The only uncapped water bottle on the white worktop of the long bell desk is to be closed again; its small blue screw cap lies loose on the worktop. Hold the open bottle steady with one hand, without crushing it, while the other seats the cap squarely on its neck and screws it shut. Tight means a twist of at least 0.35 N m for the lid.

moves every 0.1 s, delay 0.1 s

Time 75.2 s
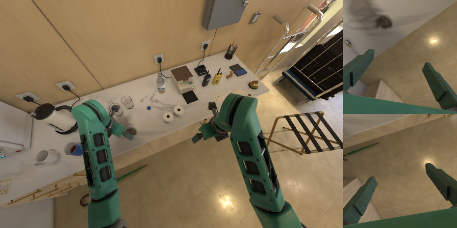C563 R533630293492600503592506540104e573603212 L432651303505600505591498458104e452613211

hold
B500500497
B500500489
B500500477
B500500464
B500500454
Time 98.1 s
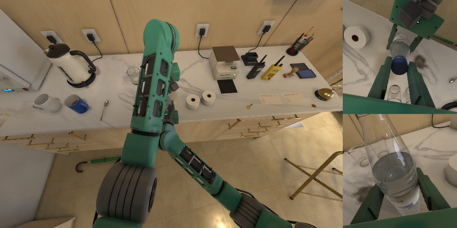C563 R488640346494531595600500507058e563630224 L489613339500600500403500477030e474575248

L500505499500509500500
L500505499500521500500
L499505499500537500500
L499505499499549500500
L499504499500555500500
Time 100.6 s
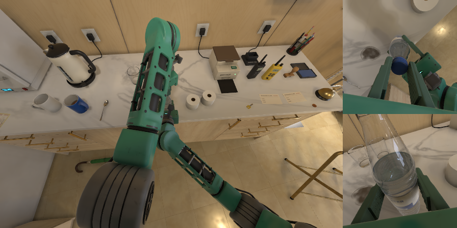C563 R488639346495531595600500505056e563630224 L489613340499600500540501409030e475563247

L501502498499537499500
Re502499499 L500502498499532500500e499500500
L500502499500528500500
L500502499500523500500
L500502499500518500500
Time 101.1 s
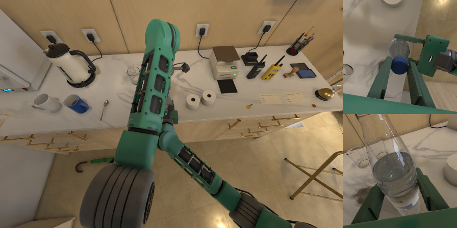C563 R488640346496531595600501504056e562629224 L489614339500600500490500401031e474564246

R498500500 L500502499500511500500
hold
hold
L500502500500502500525
hold
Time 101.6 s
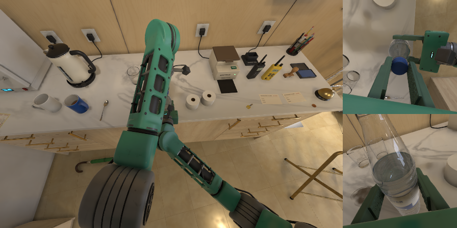C563 R488640346496531595600500505056e562629225 L489614339500600500481500402030e474564246

hold
hold
hold
L500499500500500500500
hold
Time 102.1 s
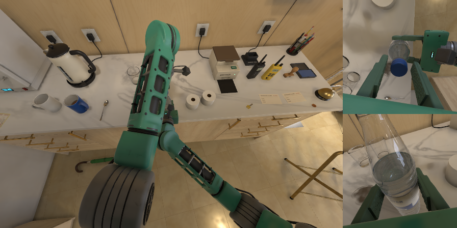C563 R488640346494531595600500506056e563629224 L489614339500600500480500402056e474564246

hold
L500498500
L500491501
L499484501501500500500
L497480500504500499500
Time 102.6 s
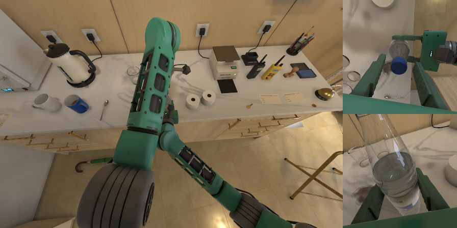C563 R488640346494531595600500506056e563629224 L489611339500600501480501402056e474562246

R501499500 L493480498508500498500
R502497503e501499500 L488485495512500498500e492538480
R504494507e499500502 L483490492515500498540e495528487
R506490513 L481494490516500498540
R509489519 L478494490518500497540
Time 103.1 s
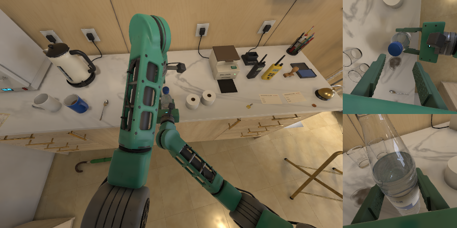C563 R490637350494531595600500506056e562629225 L481603335504596526480526406056e470576235

R514492526 L478496489518500497540
R518497532 L478495489517500497540
R521499537500499500500 L479496490516500497540
R523499542 L481496491515500498534
R524499544 L484496492513500498500
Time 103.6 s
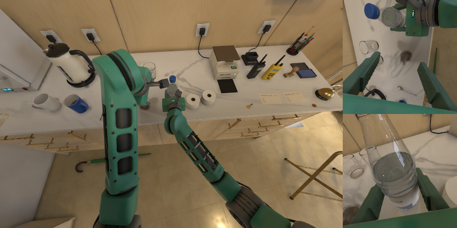C563 R499636366493531595600500507056e560628232 L471601330508585551482552417088e464597218

R524498545 L486496493511500498500
R524498545 L488497495508500498500
R524499544 L491498496507500499500
R524499544 L495499498
R524499544
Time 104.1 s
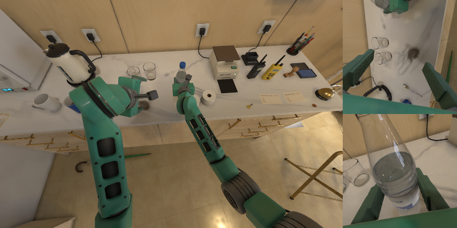C563 R511637390493531595600500507056e557624245 L466599327510577563483564425104e461604209

R524499545500499500500 Le499511507
R524498545
R524498543
R523499542
R521499540
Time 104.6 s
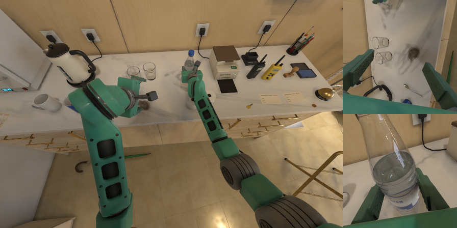C563 R524637413492531595600500508056e556616262 L466599327510577563483564425104e461605210

R519499536
R517499530
R514502526
R511504522
R509504518500499500500
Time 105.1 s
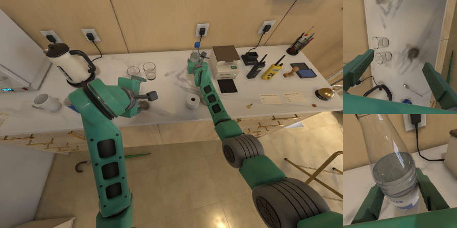C563 R532638428492531595600500508056e557606277 L466599327510577563483564425104e461605210

R506504513
R505503508
R502502505
R501501503500500500529e500496503 Le500505503
R500501501e500498501
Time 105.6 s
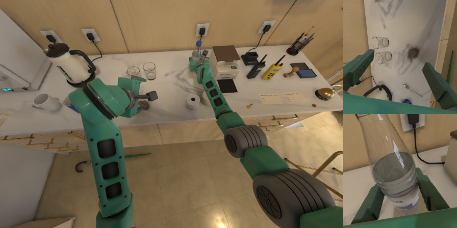C563 R534639433492531595600500509056e558601282 L466599327510577563483564425104e461606211

hold
hold
hold
hold
hold
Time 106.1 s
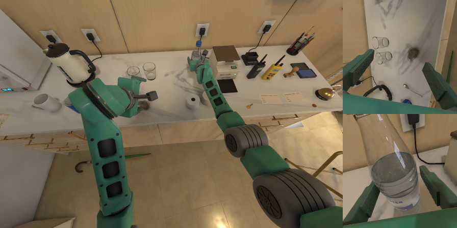C563 R534639432491531595600500509085e558600282 L466599327510577563483564425104e461606211

hold
R500500499500500500518
R500499494
R501498487
R502496478
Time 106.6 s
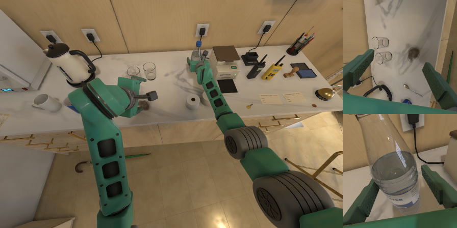C563 R534639430492531595600500509085e558603278 L466599327510577563483564425104e461606211

R503494471
R503492466
R503491464
R502492466
R502493471
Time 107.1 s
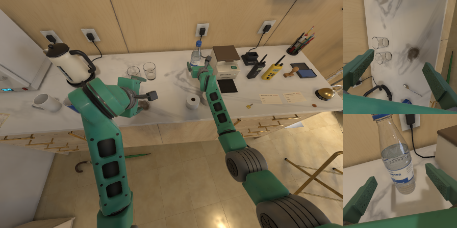C563 R536635413491531595600501509103e561616260 L466599327510577563483564425104e461606211

R502494478
R502495484
R501498491
hold
R500499500
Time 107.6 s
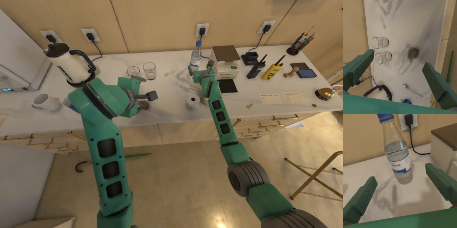C563 R537633405491531595600500509103e562619253 L466599327510577563483564425104e461606211

hold
hold
hold
hold
hold
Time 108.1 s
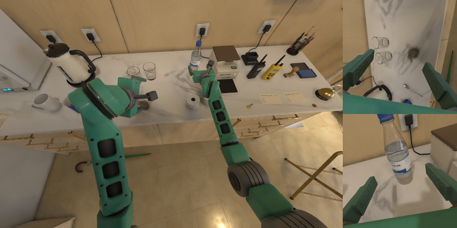C563 R537633405492531595600500509103e562619253 L466599327510577563483564425104e461606211

hold
hold
hold
hold
hold
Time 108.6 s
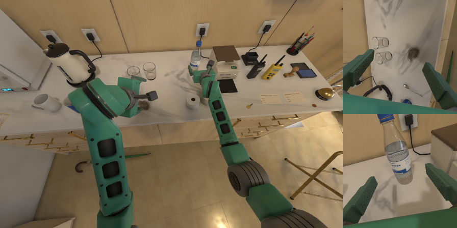C563 R537633405492531595600500509103e562619253 L466599327510577563483564425104e461606211

done
